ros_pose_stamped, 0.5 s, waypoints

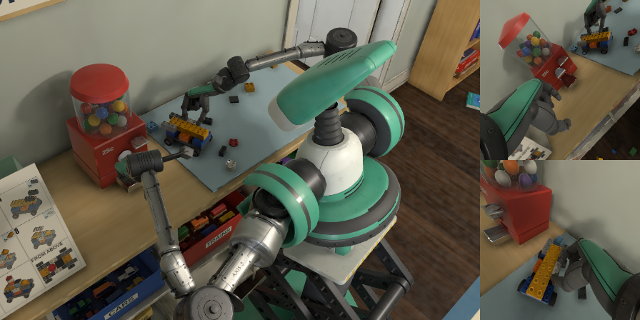R 557 -3 85, -11 39 -91, 96 27 0, 15, tips 15 26 124, 15 67 125, 7 45 63, -10 43 56, -22 42 50. L 393 334 178, 0 -1 -100, -92 38 0, 29, tips 15 -16 124, 15 -77 126, 6 -44 74, -10 -40 66, -21 -40 59. Base. Camera -280 829 1140, 42 -55 -72, -75 -66 6
right_pose: {position: {x: 0.5567, y: -0.0034, z: 0.0846}, orientation: {x: -0.591, y: -0.779, z: -0.126, w: 0.167}}
right_gripper: {position: 0.0151}
right_thumb: {thumb_x: 0.0151, thumb_y: 0.0260, thumb_z: 0.1242}
right_index: {index_x: 0.0147, index_y: 0.0669, index_z: 0.1251}
right_middle: {middle_x: 0.0068, middle_y: 0.0454, middle_z: 0.0629}
right_ring: {ring_x: -0.0100, ring_y: 0.0435, ring_z: 0.0556}
right_little: {little_x: -0.0218, little_y: 0.0421, little_z: 0.0505}
left_pose: {position: {x: 0.3933, y: 0.3342, z: 0.1776}, orientation: {x: 0.555, y: -0.832, z: 0.002, w: 0.002}}
left_gripper: {position: 0.0292}
left_thumb: {thumb_x: 0.0150, thumb_y: -0.0163, thumb_z: 0.1243}
left_index: {index_x: 0.0149, index_y: -0.0774, index_z: 0.1255}
left_middle: {middle_x: 0.0062, middle_y: -0.0435, middle_z: 0.0744}
left_ring: {ring_x: -0.0100, ring_y: -0.0400, ring_z: 0.0660}
left_little: {little_x: -0.0213, little_y: -0.0395, little_z: 0.0592}
base: {forward: 0.0000, left: 0.0000, turn_left: 0.000}

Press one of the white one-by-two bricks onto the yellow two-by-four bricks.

right_pose: {position: {x: 0.5560, y: -0.0036, z: 0.0734}, orientation: {x: -0.592, y: -0.779, z: -0.125, w: 0.167}}
right_gripper: {position: 0.0007}
right_thumb: {thumb_x: 0.0163, thumb_y: 0.0433, thumb_z: 0.1194}
right_index: {index_x: 0.0174, index_y: 0.0501, index_z: 0.1203}
right_middle: {middle_x: 0.0069, middle_y: 0.0446, middle_z: 0.0636}
right_ring: {ring_x: -0.0101, ring_y: 0.0437, ring_z: 0.0554}
right_little: {little_x: -0.0212, little_y: 0.0412, little_z: 0.0510}
left_pose: {position: {x: 0.3936, y: 0.3342, z: 0.1768}, orientation: {x: 0.555, y: -0.832, z: 0.002, w: 0.003}}
left_gripper: {position: 0.0290}
left_thumb: {thumb_x: 0.0151, thumb_y: -0.0163, thumb_z: 0.1243}
left_index: {index_x: 0.0148, index_y: -0.0775, index_z: 0.1255}
left_middle: {middle_x: 0.0062, middle_y: -0.0435, middle_z: 0.0742}
left_ring: {ring_x: -0.0100, ring_y: -0.0400, ring_z: 0.0663}
left_little: {little_x: -0.0211, little_y: -0.0395, little_z: 0.0592}
base: {forward: 0.0001, left: 0.0005, turn_left: 0.001}
